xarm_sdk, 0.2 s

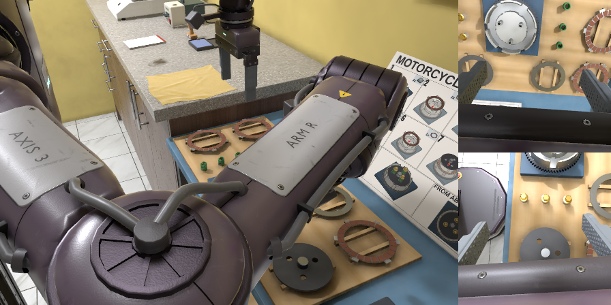R 446 -218 167, -2 58 -82, 99 12 5, 110. L 487 49 258, 0 0 -100, 0 100 0, 110. Base. Camera 178 -635 580, 32 77 -55, 91 -40 -4
right.set_servo_cartesian([446.1, -218.3, 166.7, 176.2, -35.1, 98.9])
right.set_gripper_position(850)
left.set_servo_cartesian([487.1, 48.6, 257.9, 179.9, -0.1, 180.0])
left.set_gripper_position(850)
base.move(0.0, 0.0, 0.0)

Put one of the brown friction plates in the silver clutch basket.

right.set_servo_cartesian([455.4, -190.2, 164.1, 168.8, -30.8, 119.0])
left.set_servo_cartesian([486.9, 48.6, 257.5, 179.9, -0.1, 180.0])
base.move(-0.1, 0.0, 0.0)
